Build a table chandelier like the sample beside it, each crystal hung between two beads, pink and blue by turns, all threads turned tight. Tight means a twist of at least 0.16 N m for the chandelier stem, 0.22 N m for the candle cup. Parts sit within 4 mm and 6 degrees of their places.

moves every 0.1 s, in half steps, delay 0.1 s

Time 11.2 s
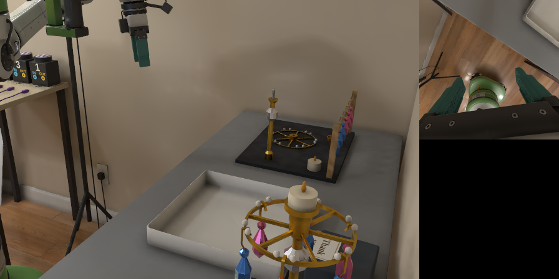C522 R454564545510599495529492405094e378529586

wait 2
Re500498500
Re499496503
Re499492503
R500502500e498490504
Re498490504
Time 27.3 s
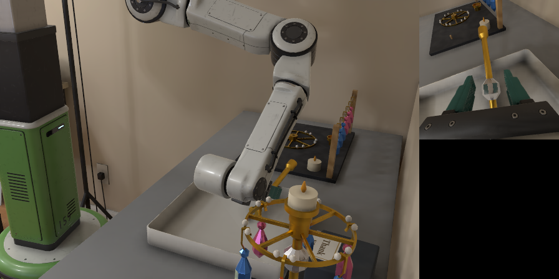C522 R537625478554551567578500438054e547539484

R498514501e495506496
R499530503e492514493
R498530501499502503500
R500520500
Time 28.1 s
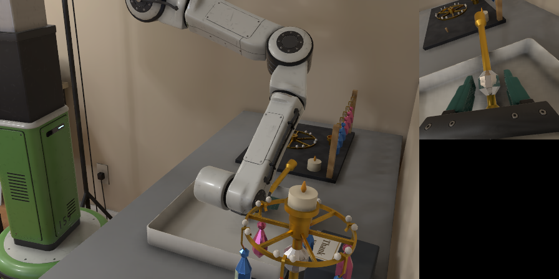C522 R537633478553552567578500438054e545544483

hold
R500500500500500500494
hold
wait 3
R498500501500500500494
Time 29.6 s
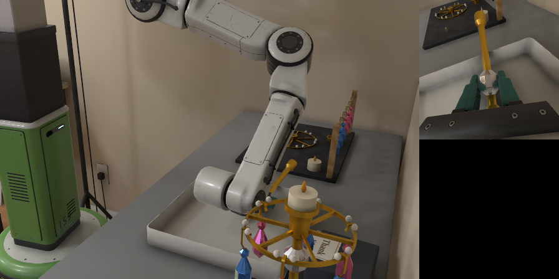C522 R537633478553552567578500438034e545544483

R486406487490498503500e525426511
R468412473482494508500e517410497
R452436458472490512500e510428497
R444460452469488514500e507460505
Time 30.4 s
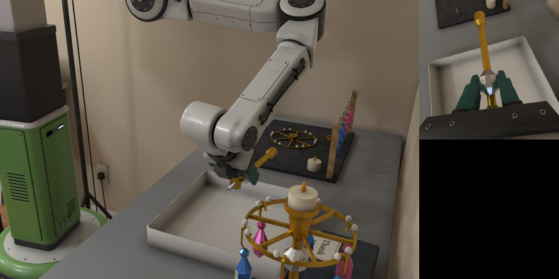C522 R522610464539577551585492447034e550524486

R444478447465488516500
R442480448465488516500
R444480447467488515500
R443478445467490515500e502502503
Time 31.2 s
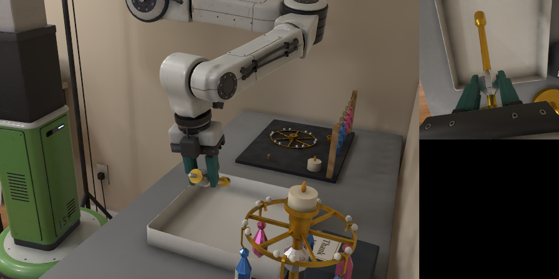C522 R498602442513599509594491467034e551527489

R444474447465490516500
R444474447465490516500
R446474443465488516500e492516491
R450476441466488513500
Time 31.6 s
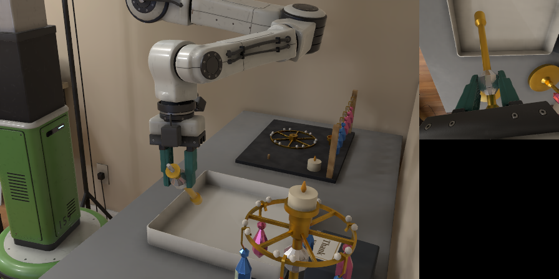C522 R486596430502599485597494477034e551531489

R455480438465488511500
R460482435464488510500
R469488430463488508500
R475492426462488506500e484530484
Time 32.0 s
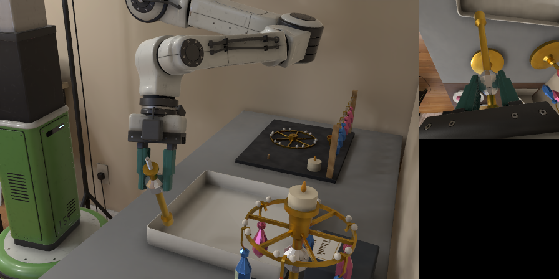C522 R477592417497592460599498487034e548536485

R482496425463488503500e484532484
R485498423463488503500e478538483
R489498421463486503500e477542484
R491500422462486502500
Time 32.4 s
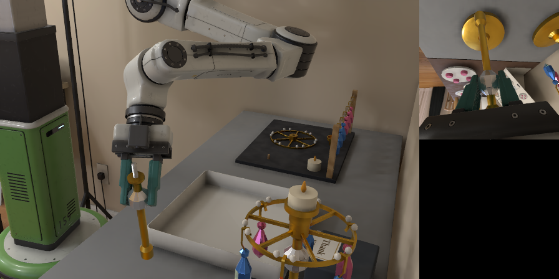C522 R472591401498577437600499496034e544543482

R493500441470490501500
R497500471486494499500
hold
hold
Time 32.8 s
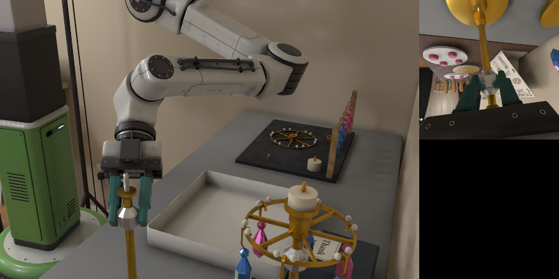C522 R471591389502563422600501504034e540551479

hold
R502506499
R502510499
R501510497
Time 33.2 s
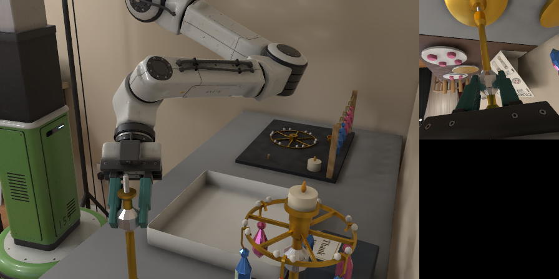C522 R471592389503563422600500504034e540551479

R501510497
R499512498
R498514501
R499516503502500499500
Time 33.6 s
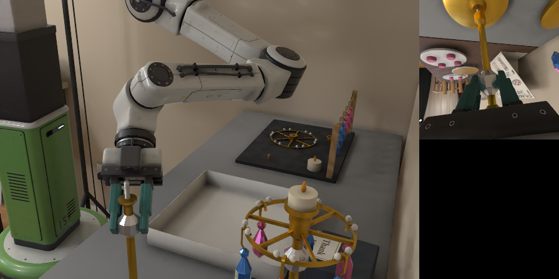C522 R471594388503563422600500504034e539553480

R499520503
hold
hold
hold
R501510502e500494496
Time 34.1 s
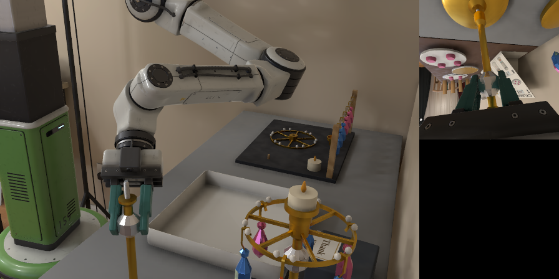C522 R471594388503562422600500504034e539554480

R500504500e501490495
R498500501e501492495
R499494503
hold
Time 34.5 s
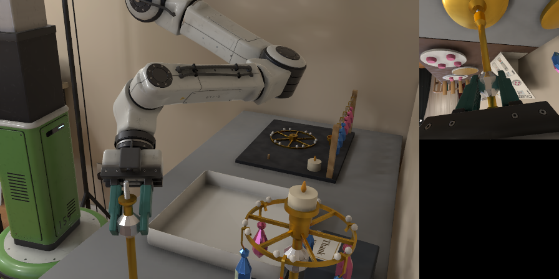C522 R471594388503563423600500504034e539552479

R500494500
hold
hold
R497500499
R496502498
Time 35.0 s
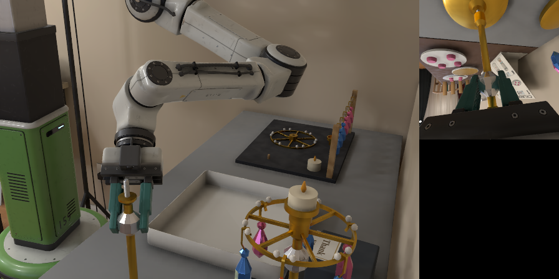C522 R471594388503564423600500504034e539552479

hold
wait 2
R498502501
R498504501
R499506503
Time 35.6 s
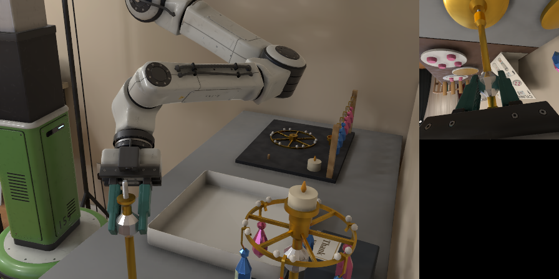C522 R471594388503563423600500504034e539552479

R501508502
R500510500
R500510500
hold
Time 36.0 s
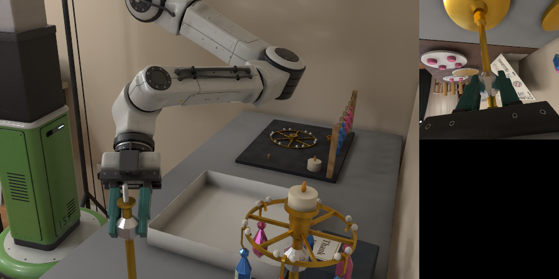C522 R471596388503563423600500504034e539553479

hold
R499502498500500500516
hold
hold
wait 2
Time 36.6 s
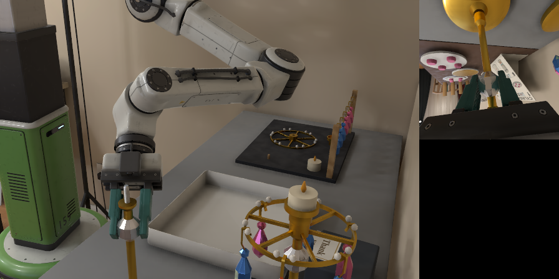C522 R471596388503563423600500504034e539554480

hold
hold
hold
R500500500503500501500
R501500502516500500500
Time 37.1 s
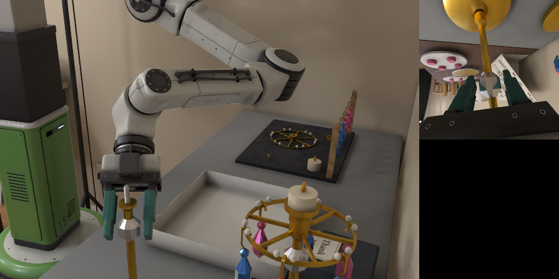C522 R471597388503563423600500504050e538554479

R501500502531500501500e496458465
R499500503539500500500
R499498503540500502500
R498498504540500502500
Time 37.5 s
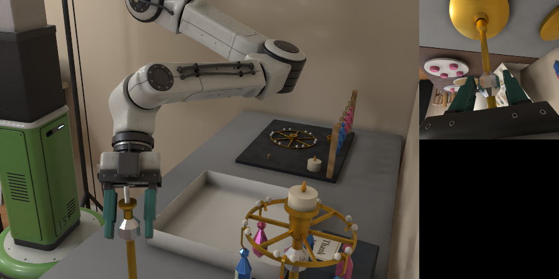C522 R471597388503577436600499504050e537547474

R500498504540500502500
R500498504540500502500
R500496504540500502500e473474462
R500494504540500502500
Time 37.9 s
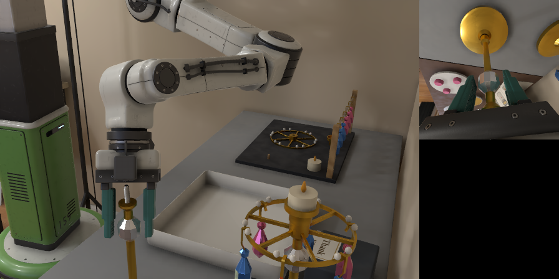C522 R471597389502592461600500504050e533542466

R500494504540500502500
R500496507540500502500
R499494505538500501500
R500496504523500500500
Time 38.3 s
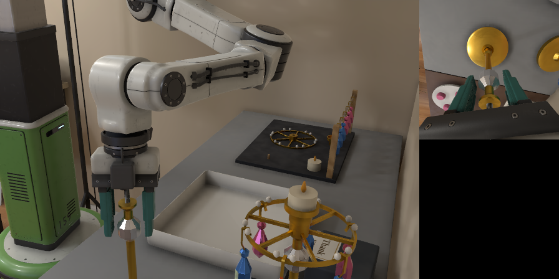C522 R471595391500600493600500504050e524537456

hold
hold
hold
R500500500500500500494
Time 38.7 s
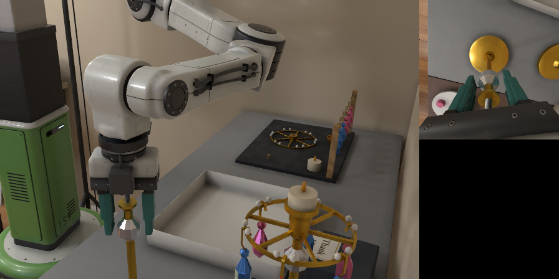C522 R471595391500600500600500504050e523537455

hold
hold
hold
R500500500500494500500
R500500500500458500500e500500500
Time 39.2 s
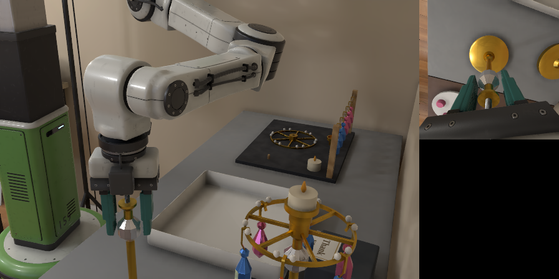C522 R471595391500600500600500504044e523537455

R500500500500418500500
R500500500500398500500
R498500501500394500500e498512501
R500498500500392500500
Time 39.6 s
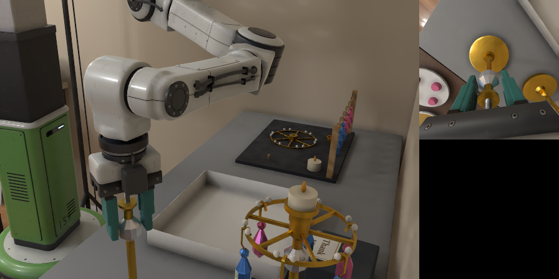C522 R471595391500600500581500558044e523539455

R500498500500394500500
R500500500500394500500e497514502
R500500500500394500500
R500498500500394500500
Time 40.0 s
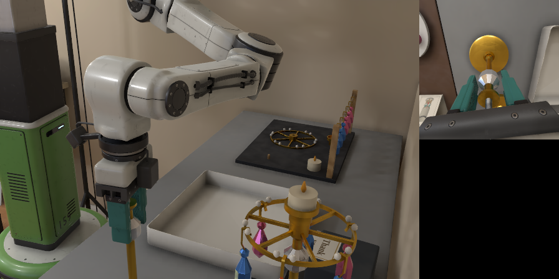C522 R471595391500600500517500599044e522542456

R500500500500394500500e494516501
R498500501500392500500
R500500500500400500500e497512502
R500500500500436500500
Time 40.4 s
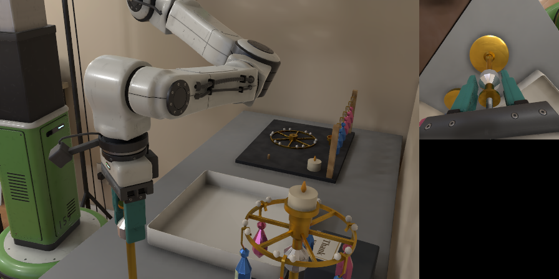C522 R471595391500600500443500582044e521545456

hold
hold
R500500500500500500494
hold
hold
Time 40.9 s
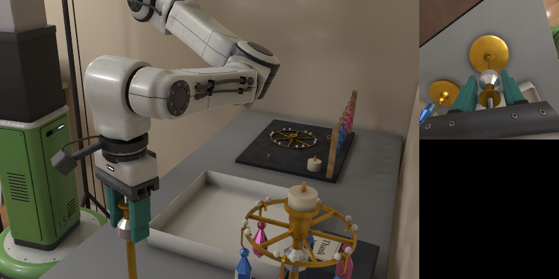C522 R471595391500600500429500570044e521546456

hold
R498498501500500500494
hold
R500498500499500498494
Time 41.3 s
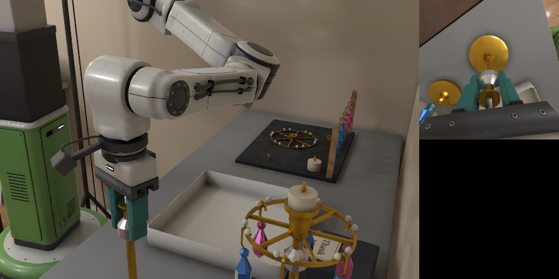C522 R471595391500600500429500570035e521546456

hold
hold
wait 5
R500496500500544500500
R500496500500588500500
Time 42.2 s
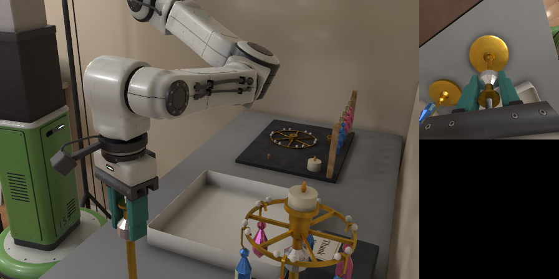C522 R471595391500600500429500570035e521546456

R500496500500606500500e504480495
R500496500500608500500
R500496500500608500500e505478497
R500496500500608500500
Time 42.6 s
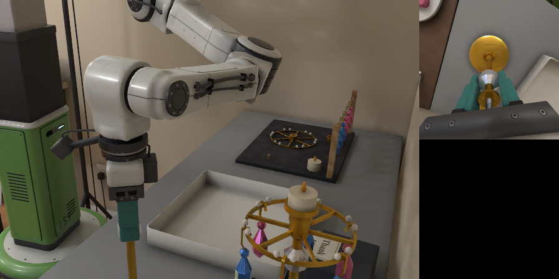C522 R471595391500600500490500600035e522544456

R500496500499608498500
R500496500499608498500e505480497
R500496500500608500500
R500496500500608500500
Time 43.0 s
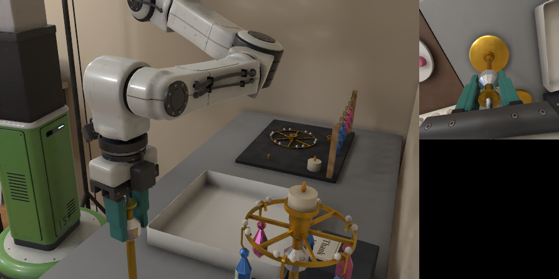C522 R471595391500600500563500577035e522540455

R500496500500608500500e503482498
R500496500500608500500
R500496500500608500500
R500496500500608500500e501486497
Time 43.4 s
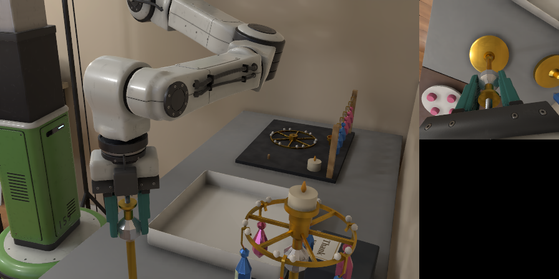C522 R471595391500600500599500510035e523537455

R500496500500608500500
R500496500500608500500
R500496500500608500500e501486497
R500496500500608500500
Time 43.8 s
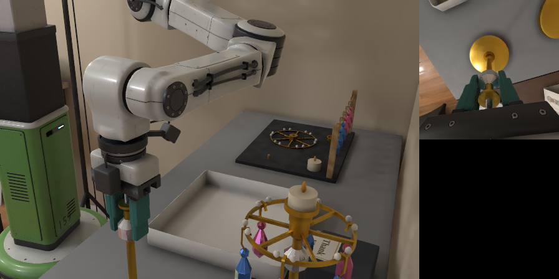C522 R471595391500600500578500437035e523535455

R500496500500608500500
R500496500500608500500e501486497
R500496500500608500500
R500496500500608500500
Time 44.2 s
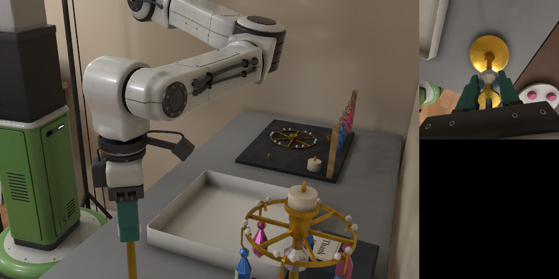C522 R471595391500600500510500401035e523533454

R500496500500608500500e502488499
R500496500500608500500
R500496500500608500500
R500496500500608500500e503488501
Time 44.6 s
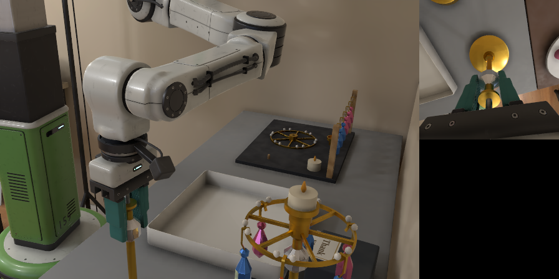C522 R471595391500600500437500422035e524531454

R500494500500608500500
R500494500500608500500
R500494500500608500500e499490498
R500494500500600500500
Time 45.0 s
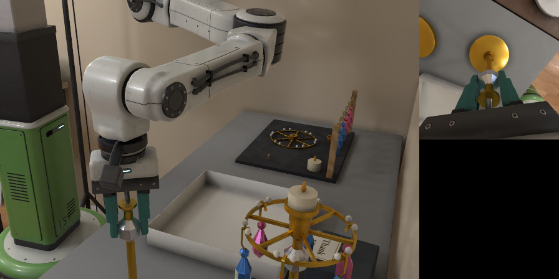C522 R471595391500600500401500489035e524530454

R500494500500564500500
R500494500500526500500
hold
hold
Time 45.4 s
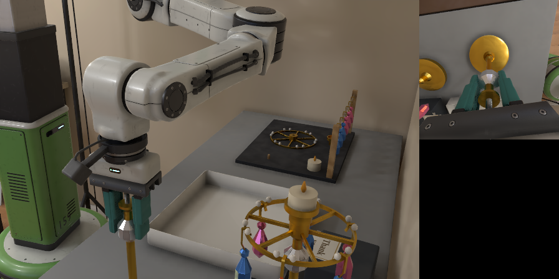C522 R471596391500600500407500537035e524529454

R500494500500498500510
R500494500500500500509
hold
hold
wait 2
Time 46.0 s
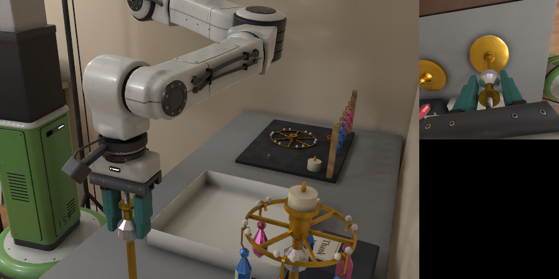C522 R471595391500600500407500537044e524529454

R500502500500492500500
R500502500500456500500
R500500500500416500500e499500498
R500500500500396500500
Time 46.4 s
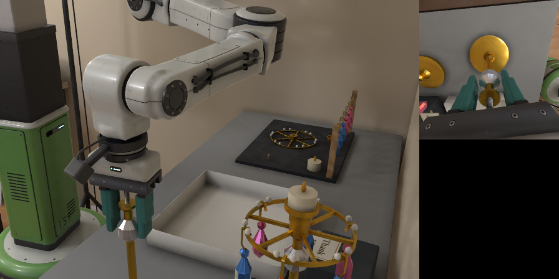C522 R471595391500600500403500525044e524529454

R498498501500394500500
R498498501500394500500e501504502
R500500500500392500500
R500500500500392500500
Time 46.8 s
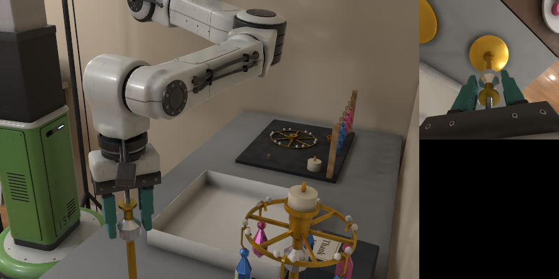C522 R471595391500600500413500451044e524530454

R500500500500392500500e502506503
R500498500500392500500
R500500500500392500500
R499500503500392500500e501506502
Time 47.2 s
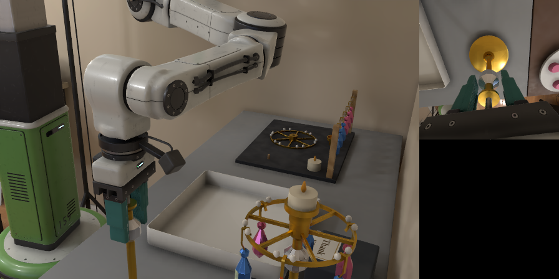C522 R471595391500600500473500404044e524532454

R498500501500394500500
R500498500500394500500
R500500500500392500500e497508499
R500498500500392500500
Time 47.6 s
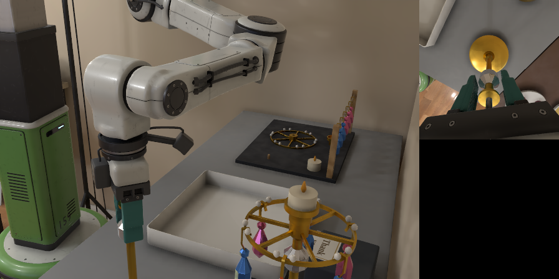C522 R471595391500600500548500412044e524534455

R500498500500392500500
R500500500500392500500e497508499
R498500501500392500500
R498500501500394500500
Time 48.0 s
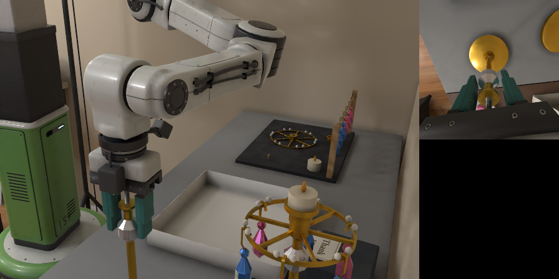C522 R471595391500600500596500472044e523536455

R500500500501394502500e499512503
R500500500501392502500
R500498500500392500500
R498500501500392500500e496514500
